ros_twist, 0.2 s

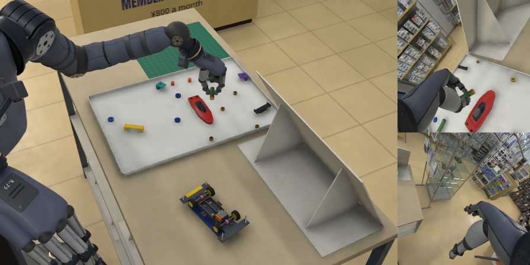R 472 -189 468, 0 0 -100, 100 0 0, 96, tips 15 -12 123, 21 106 124, 4 106 125, -13 107 122, -28 104 102. L 351 620 88, 0 0 -100, -90 -43 0, 2, tips 15 -34 124, 16 -57 125, 7 -44 63, -10 -42 56, -22 -41 51. Base. Camera 789 -418 1010, -30 65 -70, 91 42 0

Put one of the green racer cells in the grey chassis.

right_twist: {linear: {x: 0.000, y: 0.000, z: 0.000}, angular: {x: 0.00, y: 0.00, z: 0.00}}
right_gripper: {position: 0.096}
right_thumb: {thumb_x: 0.000, thumb_y: 0.000, thumb_z: 0.000}
right_index: {index_x: 0.000, index_y: 0.000, index_z: 0.000}
right_middle: {middle_x: 0.000, middle_y: 0.000, middle_z: 0.000}
right_ring: {ring_x: 0.000, ring_y: 0.000, ring_z: 0.000}
right_little: {little_x: 0.000, little_y: 0.000, little_z: 0.000}
left_twist: {linear: {x: 0.077, y: -0.177, z: 0.116}, angular: {x: 0.01, y: -0.01, z: 0.30}}
left_gripper: {position: 0.000}
left_thumb: {thumb_x: 0.000, thumb_y: 0.000, thumb_z: 0.000}
left_index: {index_x: 0.000, index_y: 0.000, index_z: 0.000}
left_middle: {middle_x: 0.000, middle_y: 0.000, middle_z: 0.000}
left_ring: {ring_x: 0.002, ring_y: -0.008, ring_z: -0.004}
left_little: {little_x: 0.000, little_y: 0.000, little_z: 0.000}
cmd_vel: {linear: {x: 0.000, y: 0.000}, angular: {z: 0.00}}
